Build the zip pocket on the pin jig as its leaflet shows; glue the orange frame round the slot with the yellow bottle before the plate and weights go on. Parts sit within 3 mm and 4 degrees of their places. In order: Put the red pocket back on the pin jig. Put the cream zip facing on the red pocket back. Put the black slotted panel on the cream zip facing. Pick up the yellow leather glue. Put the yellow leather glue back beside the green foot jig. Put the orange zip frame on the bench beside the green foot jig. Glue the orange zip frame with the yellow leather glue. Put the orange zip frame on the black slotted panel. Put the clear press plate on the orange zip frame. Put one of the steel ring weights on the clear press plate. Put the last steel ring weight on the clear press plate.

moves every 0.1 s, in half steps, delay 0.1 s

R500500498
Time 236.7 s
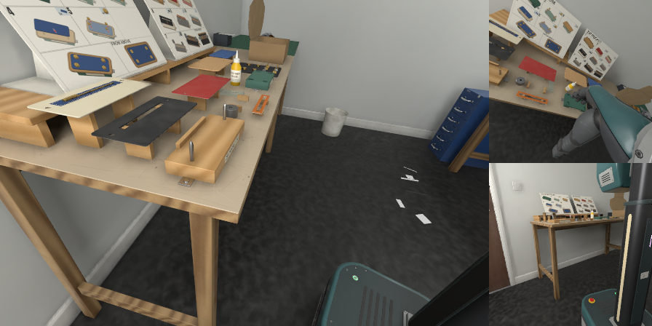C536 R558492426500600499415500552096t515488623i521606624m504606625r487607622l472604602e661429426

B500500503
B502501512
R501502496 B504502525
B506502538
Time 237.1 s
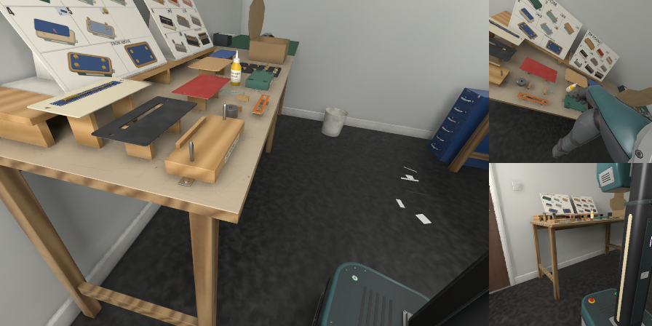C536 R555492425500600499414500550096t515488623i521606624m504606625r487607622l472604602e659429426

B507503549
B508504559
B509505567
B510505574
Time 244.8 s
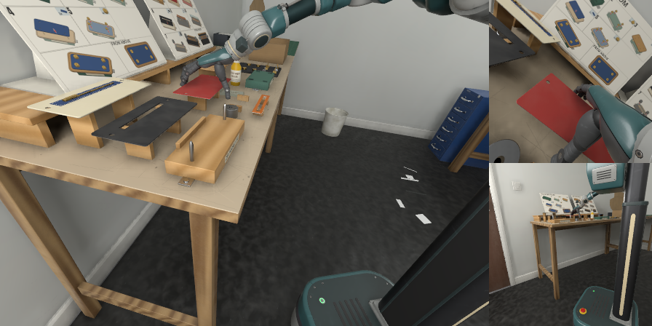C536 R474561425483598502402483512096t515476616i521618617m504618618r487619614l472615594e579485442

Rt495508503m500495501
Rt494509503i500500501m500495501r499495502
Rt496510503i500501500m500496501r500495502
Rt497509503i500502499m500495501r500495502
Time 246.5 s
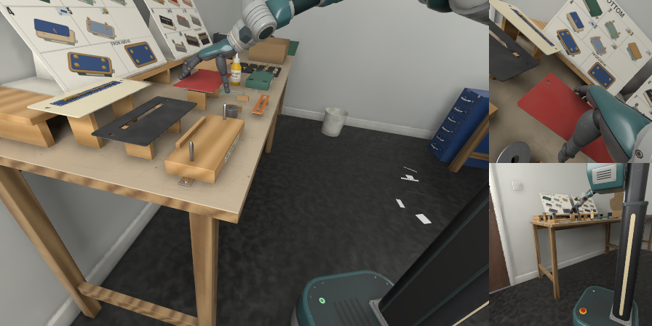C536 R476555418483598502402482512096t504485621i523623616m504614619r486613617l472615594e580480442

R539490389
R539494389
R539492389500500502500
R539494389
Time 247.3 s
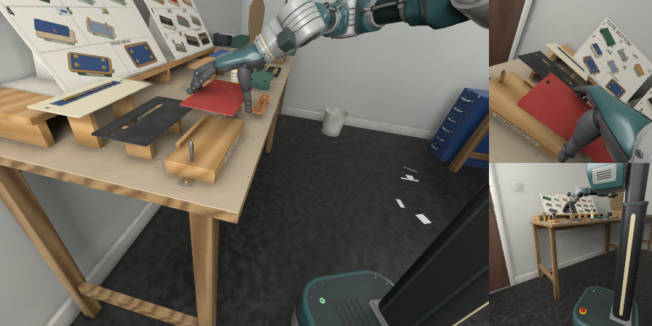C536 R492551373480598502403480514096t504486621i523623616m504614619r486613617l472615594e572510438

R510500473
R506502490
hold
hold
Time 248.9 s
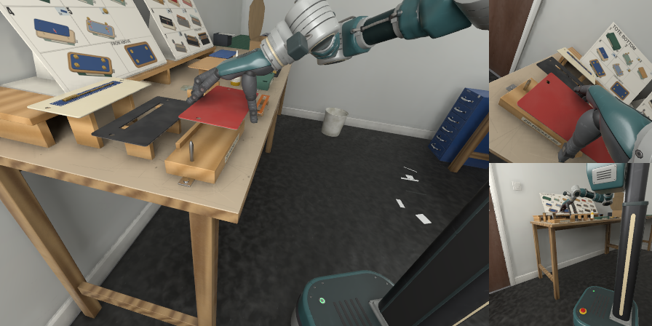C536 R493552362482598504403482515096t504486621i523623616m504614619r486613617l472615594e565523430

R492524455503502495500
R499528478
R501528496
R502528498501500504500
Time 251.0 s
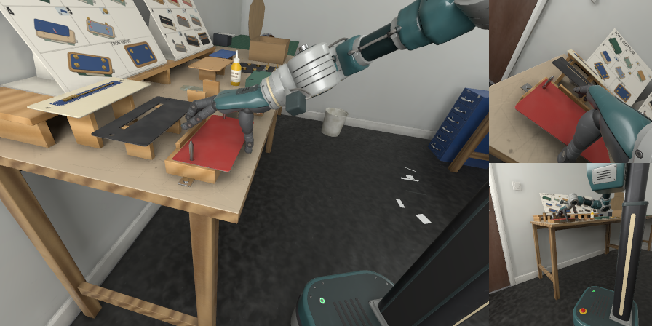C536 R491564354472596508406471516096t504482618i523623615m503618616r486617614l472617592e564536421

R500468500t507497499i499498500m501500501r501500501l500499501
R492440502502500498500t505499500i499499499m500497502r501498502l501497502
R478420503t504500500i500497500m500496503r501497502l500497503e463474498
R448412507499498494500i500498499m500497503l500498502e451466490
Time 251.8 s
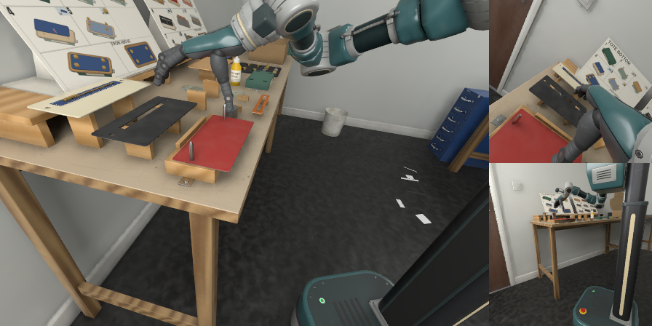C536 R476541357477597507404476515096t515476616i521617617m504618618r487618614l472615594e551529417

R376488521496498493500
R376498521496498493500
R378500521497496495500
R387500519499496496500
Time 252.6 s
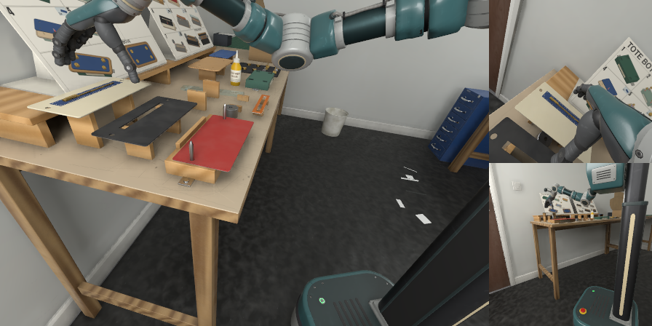C536 R429537366488599501401488512096t515476616i521617617m504618618r488618614l472615594e529521397

hold
hold
hold
hold
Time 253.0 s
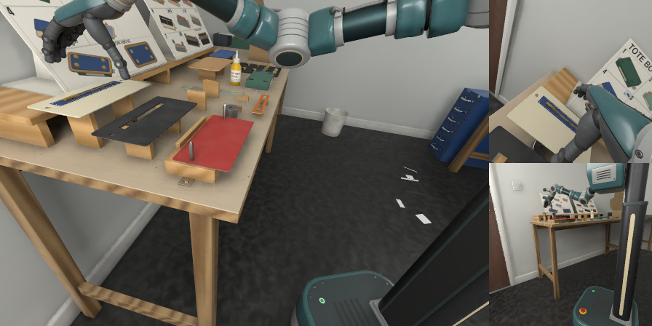C536 R426536366488599501401488512096t515476616i521617617m504618618r488618614l472615594e527519395

R504514499
R504528499e506506507
R504544499
R502548498
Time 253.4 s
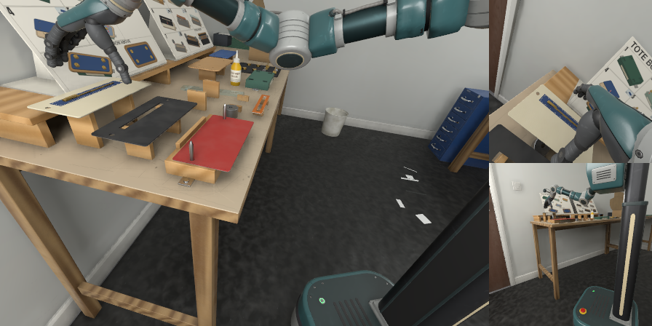C536 R427539366488599502401488512096t515476616i521617617m504618618r488618614l472615594e528520396

R503548497500502502500
R503542495
R505532497
R505524497
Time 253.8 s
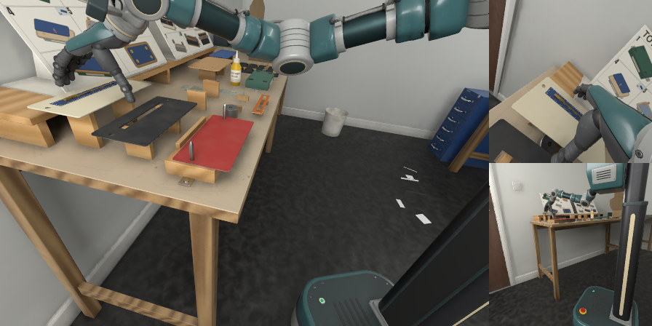C536 R427548366487599502402487513096t515476616i521617617m504618618r488618614l472615594e530524396

R506512499
R504506499
hold
hold
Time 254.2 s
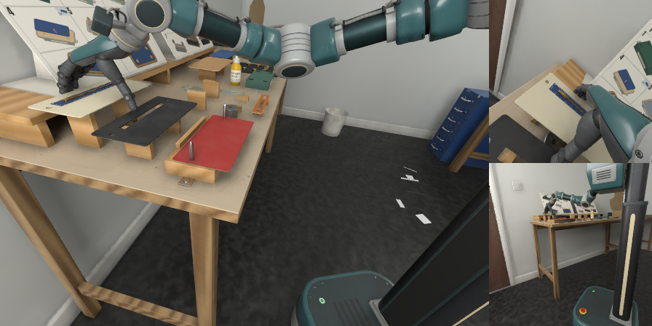C536 R427552366487599502402487513096t515476616i521618617m504618618r488618614l472615594e531526396

hold
hold
R502498498
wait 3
Rt500501501i502498501m500497501r499496502
Rt501506504m500495502r498495502
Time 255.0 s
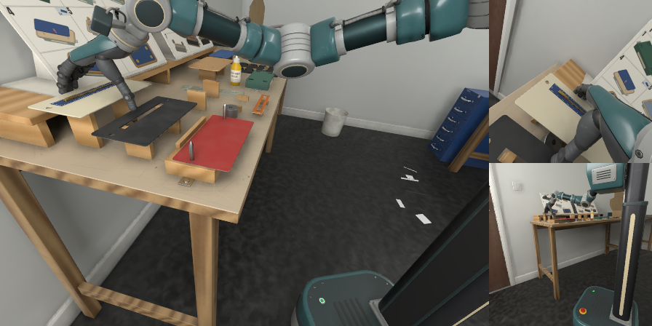C536 R427552366487599502402487513096t515476616i521618617m504618618r488618614l472615594e531526396

Rt500506503i501498501
Rt496507503i500498501m500495501r499495502
Rt494510503i500498501m500495501r500495502
Rt494509503i500498501m500495501r500495502
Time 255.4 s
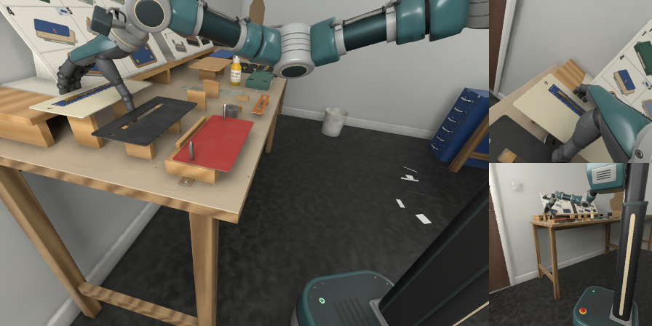C536 R427552366487599502402487513096t513483620i523615618m504612620r486612617l472615594e531526396

Rt493510502i500498501m500495501r501495501
Rt493510502m499495501r501495501
R504500499t493510502i500498501
Rt496509502
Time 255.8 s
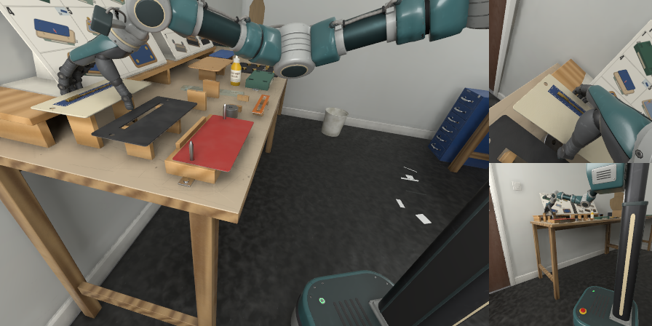C536 R427552366487599502402487513096t505489621i523614619m504611621r486609618l472615594e531526396

Rt499510503
Rt501510503i499498501r500495502
R502498498t502510503
R502484498
R507472496
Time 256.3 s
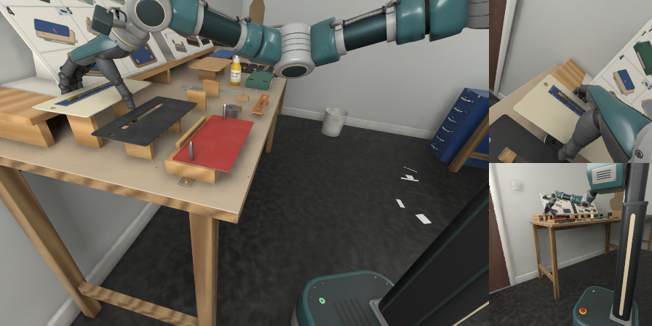C536 R427551366487599502402487513096t505488621i522613619m503611621r486610618l472615594e531526396

R538470494
R570480491
R594496489
R601506486498502500500e551516556
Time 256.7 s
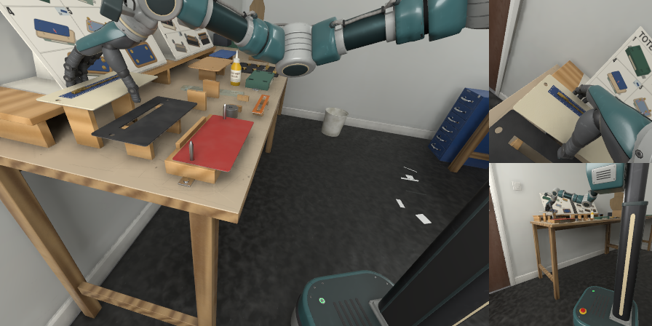C536 R434546365487599502402487513096t506489622i522613619m503611621r486609618l472615594e534526400

R605514485
R605514485500502500500
R601514486
R593512487500500500500
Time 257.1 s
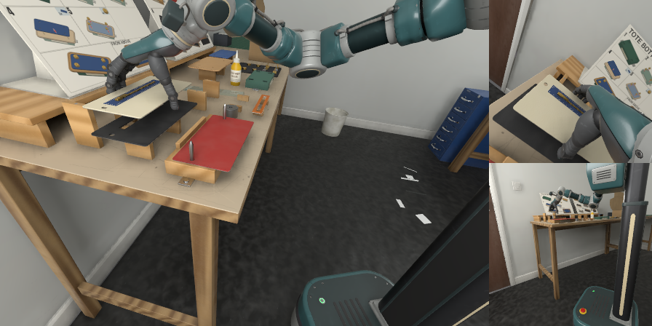C536 R455548362486599502402486514096t506489622i522613619m503611621r486609618l472615594e544529411

R574510490500500500500
R552508493
R527504494
hold
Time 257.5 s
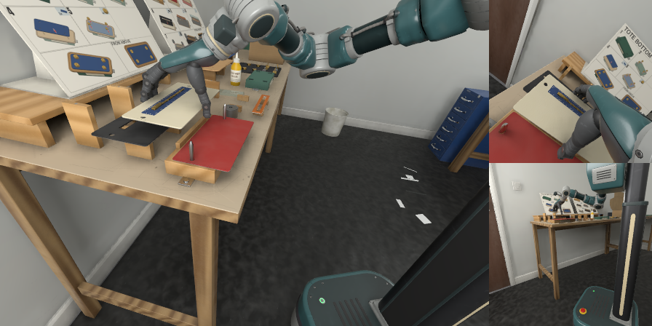C536 R470550360486599502402486514096t506489622i522613619m503611621r486609618l472615594e552531417

hold
hold
R502500500
hold
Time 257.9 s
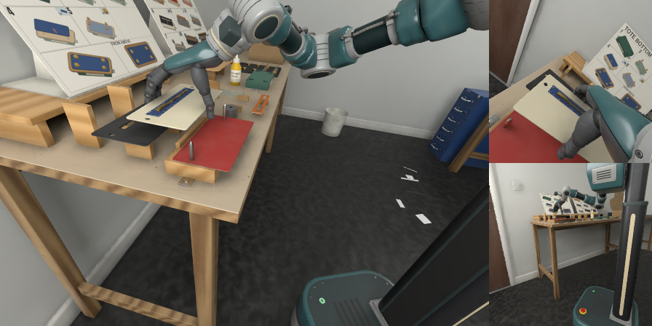C536 R471550360486599502402486514096t506489622i522613619m503611621r486609618l472615594e552531418

hold
R517502494500502500500
R537504490
R560506483500502500500
R575508479500502498500
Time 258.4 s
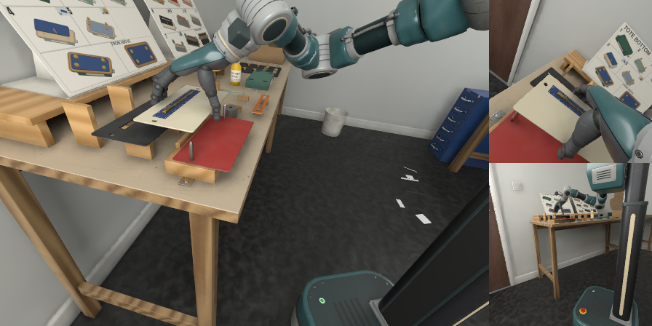C536 R476551359486599502402486515096t506489622i522613619m503611621r486609618l472615594e553531418

R577512477e519502512
R565516479500502498500e514502509
R538522487
R515526495
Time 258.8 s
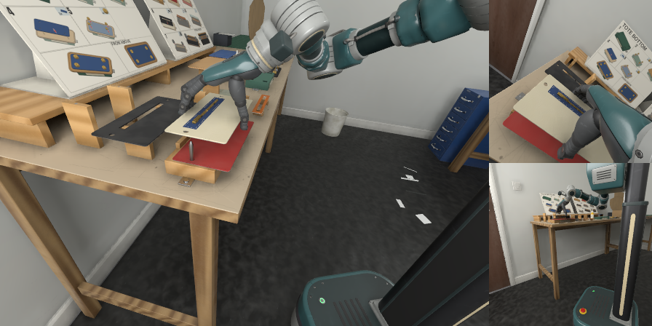C536 R490553355487599502402487516096t506489622i522613619m503611621r486609618l472615594e557532421

R504526499
R502526498
R502526498
R503528497
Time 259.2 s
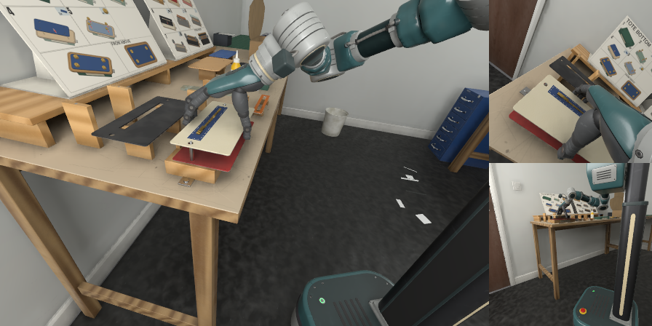C536 R491559355488599502402487516096t506489622i522613619m503611621r486609618l472615594e559533421

R502520500
R502508498
hold
hold
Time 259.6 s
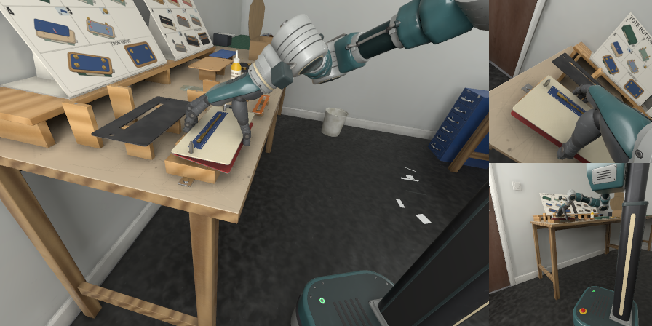C536 R491562355488599502402488516096t506489622i522613619m503611621r486609618l472615594e561534421

R502500500
Rt500506502i501500500m500497501r500497501
Rt500501500i501500500m500499500r500499500
R502498498t500499500i500501500m500501500r500501500l500501499
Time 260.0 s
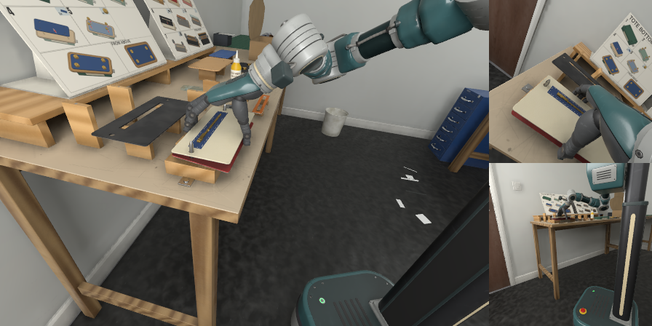C536 R491562355488599502402488516096t506488621i522614619m503611621r486610618l472615594e561534421

Rt500499499i499501499m500501499r500502499l500502498
R502498498t500499499i499502498m500502498r500502498
R502498500t500498498m500502498r500502498
Rt501497498i500501500r500501499l500501499
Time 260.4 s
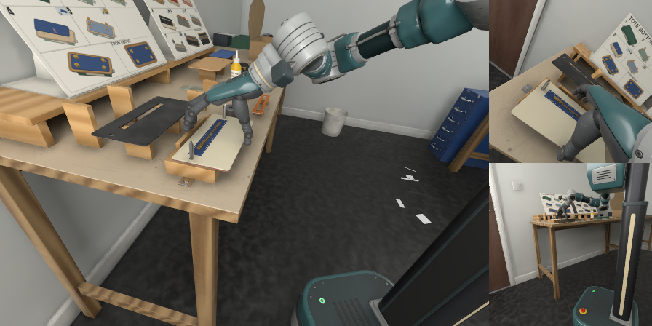C536 R491561354488599502402488516096t506487620i522615618m503613619r486611617l472615594e561534421

R500498500t502494498m501502500r501503500l500499500
R500492498t503493498m501503500r501504499
R500478498t504494498i500501500r501504499
R490462500r501503499
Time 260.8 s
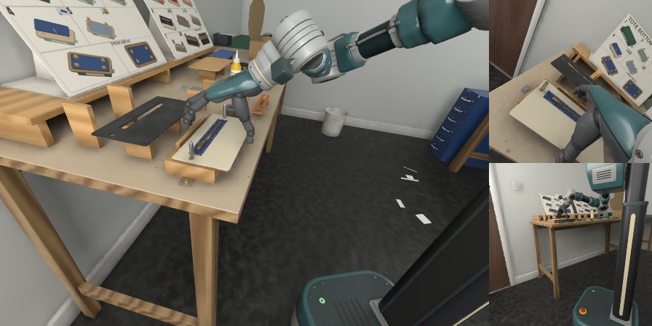C536 R491560355488599502402488516096t509480618i522616618m504616619r487615616l472612596e560534421

R460450503500498498500t504498499m500501500
R428448508t504499500
R406456509500496498500
R398466510500496498500t502499500
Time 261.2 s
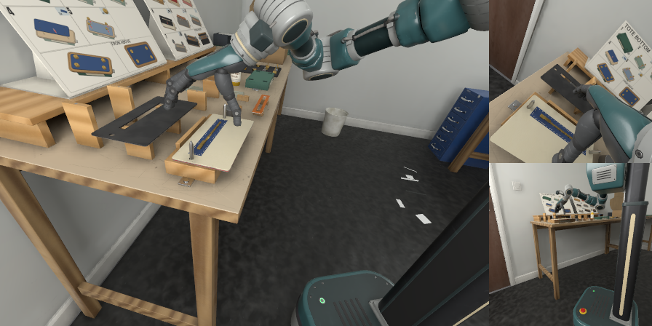C536 R480550356489599501402489515096t514477617i522617618m504617619r488617615l473612597e554532418

R398474510500496498500
R406480511500496498500e454482467
R428484508e464482475
R454488504
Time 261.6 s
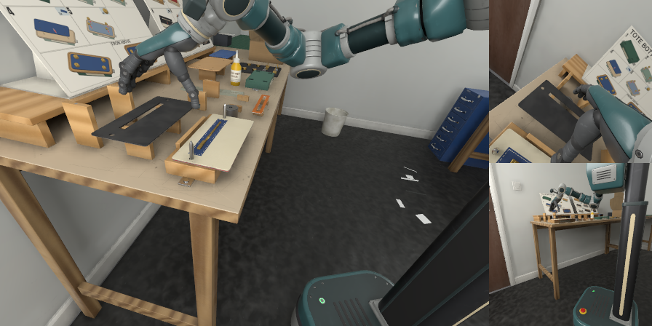C536 R460544358491600500401491512096t515477617i522617618m504617619r488617615l473612597e544529411

R480496500500498502500
R496500499
hold
hold
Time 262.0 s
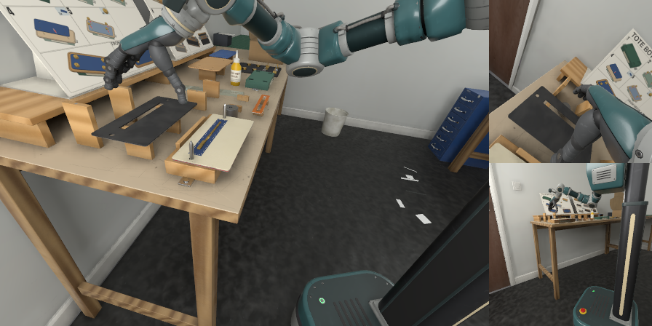C536 R455543359491600500401491511096t515477617i522617618m504617619r488617615l473612597e541528409

hold
R502512500
R504526499
R504542499502502500500
R504550499
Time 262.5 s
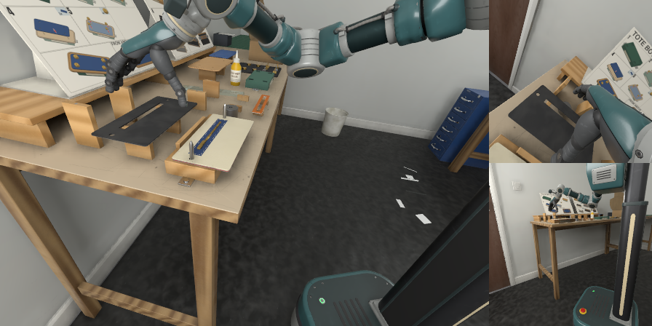C536 R455546359491600500401491512096t515477617i522617618m504617619r488617615l473612597e542529409

R503548497
R502542498
R503532497
R504526499
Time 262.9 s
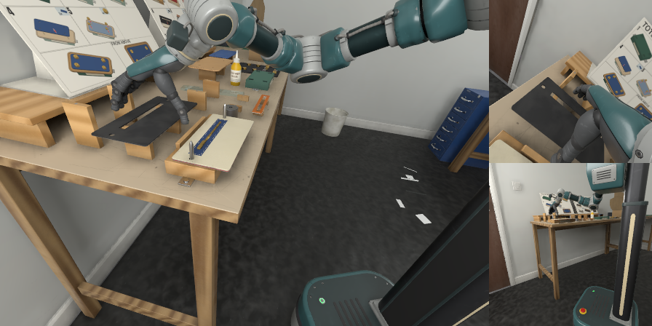C536 R456555359491600501401491512096t515477617i522617618m504617619r488617615l473612597e544532409

R504514499
hold
hold
Rt492502501i501499501m500498502r499498502
Rt493506502m500495501r499495502
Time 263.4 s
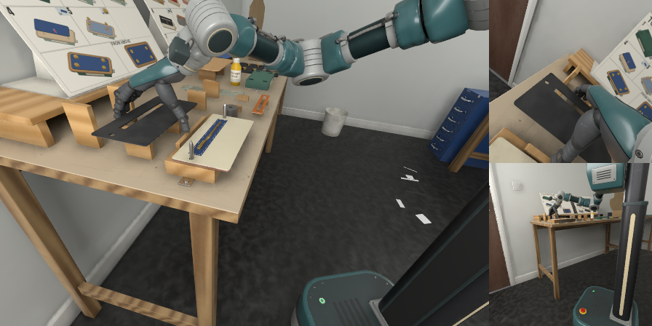C536 R456559359491600501401491512096t515477617i522617618m504617619r488617615l473612597e545533409

Rt494509504r499495502
Rt496505502i501501500m500495501r499495502
Rt498509503m500495501r500495502
Rt500511503i500502499m500495501r500495502
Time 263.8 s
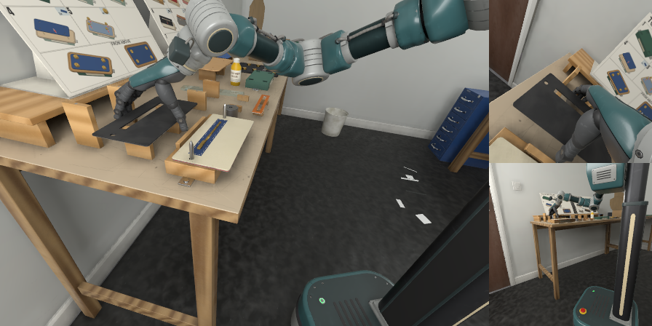C536 R456559359491600501401491512096t507484620i523617618m504612620r487612617l472612597e545533409

Rt501511504i500502499m500495501r500495501
Rt501510503i500502499r500495501
hold
Rm500495501
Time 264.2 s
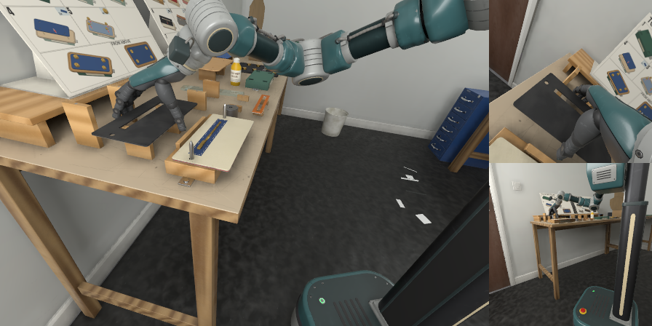C536 R456558359491600501401491512096t507487622i523619617m504611621r486609618l472612597e545533409

Ri500501500m500494501r500495502
Rt498508502
R502500500
R502490500
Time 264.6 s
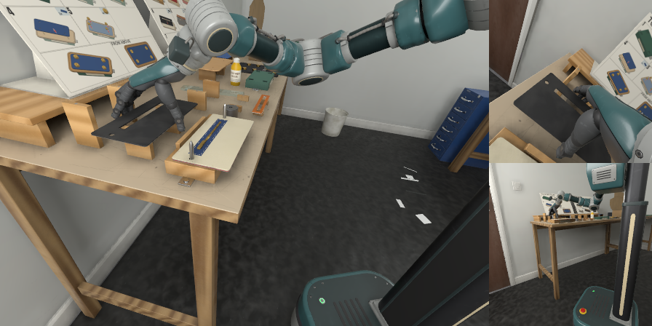C536 R456559359491600501401491512096t508489622i523621617m503611621r486609619l472612597e545533409

R506478499
R520464500
R539462502500502500500
R558470503500504502500
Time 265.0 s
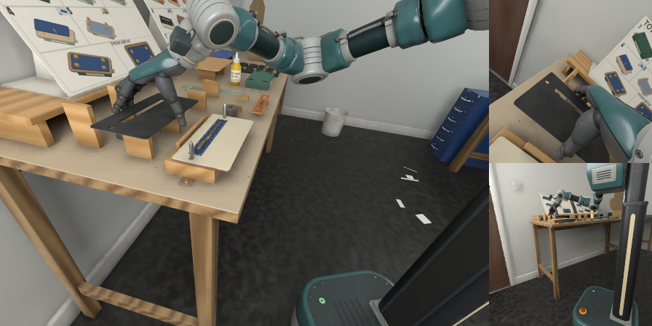C536 R457555359491600501401491512096t508488622i523621617m503611621r486609619l472612597e545532410

R566486504
R556494504500502500500
R538496504e517490521
R518498500e507490513
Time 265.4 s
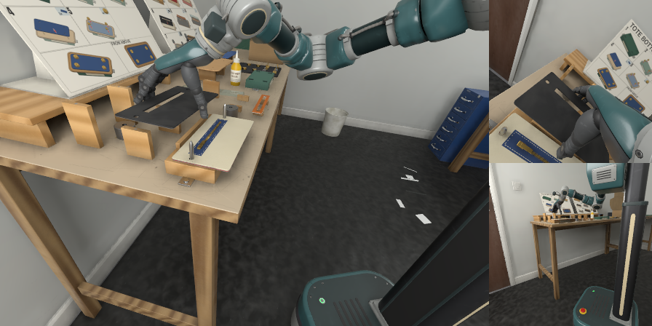C536 R469550360490599501402490514096t507488622i523621617m503611621r486609619l472612596e550531415

hold
hold
hold
hold
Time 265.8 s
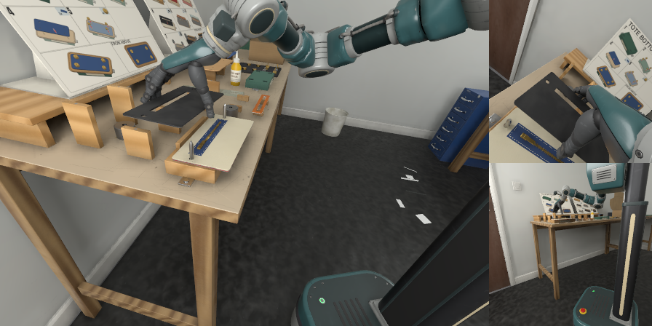C536 R471550360491600501402490514096t507488622i523621617m503611621r486609619l472612596e551530417

R519502494502500500500
R537504490
R560506485504498499500
R575506479503498497500
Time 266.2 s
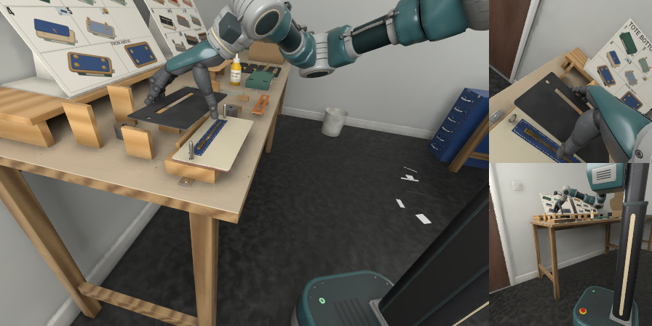C536 R474550359491600502401491514096t507488622i523621617m503611621r486609619l472613596e552530418

R579510478505496497500
R567514481
R543520488
R519526494502500498500
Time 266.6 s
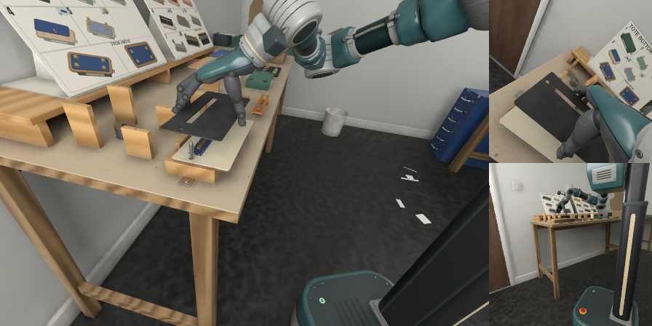C536 R489552356492600505401491512096t507488622i523621617m503611621r486609619l472613596e556531420

R505526497
R503526497
R502526498
R502526500
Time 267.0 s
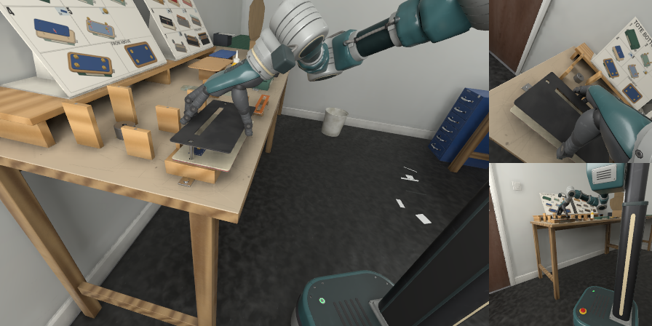C536 R491557355493600505401492512096t507488622i523621617m503611621r486609619l472613596e558533420

R503518497
hold
R502502498
hold
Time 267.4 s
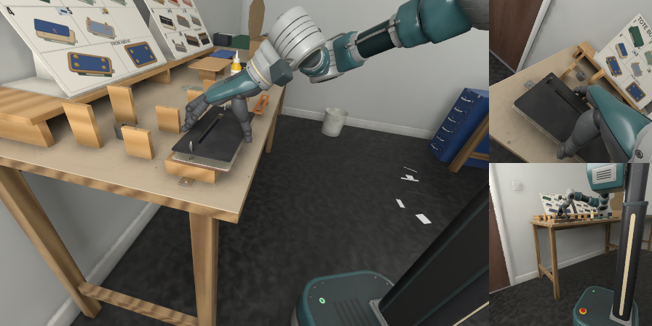C536 R492561355493600506401492512096t507488622i523621617m503611621r486609619l472613596e559534420

Rt499506502i500501499m500496501r500496501l500501499
Rt500502501m500499501r500499500
R502498498t500501500i500501500m500501500r500501500
R502496500t500500499i500501499m500501499r500501499l500502498
Rt500498499i500501499m500501498r500502499l500503497
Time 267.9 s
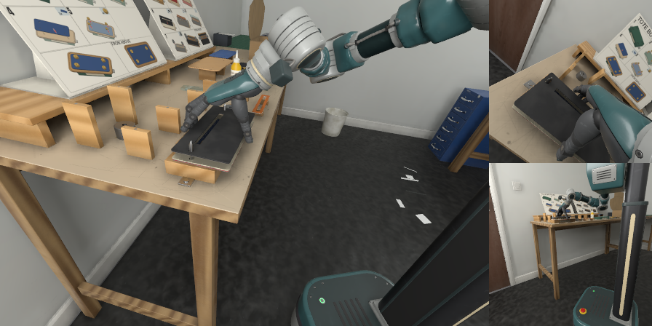C536 R492561355493600506401492512096t507486622i523622616m503612621r486610619l472613596e559534420

R502498500t500497498i500503498m500502498r500503498
R502498498t500496498i500507495m500504497r500504498
Rt504495498i499506496m501504499r501503499l500502499
R502494498t506494498i499501498m501502500r501503499l500501500
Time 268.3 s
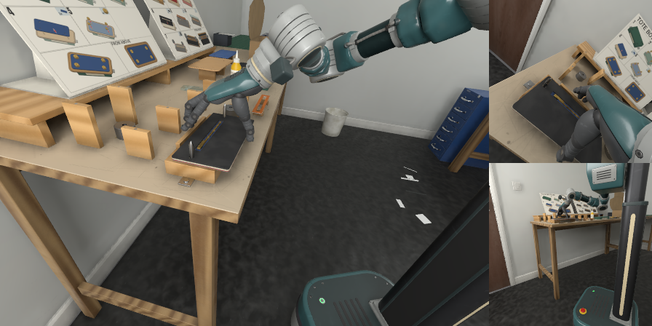C536 R492560355493600506401492512096t507485620i523622617m503614618r486613617l473613596e559534420

R502482500t506495498i499496501m501500502l499501500
R502466500t504497499i499495502
R502460500i499498500
R502460498i500501498r500501500e484482502
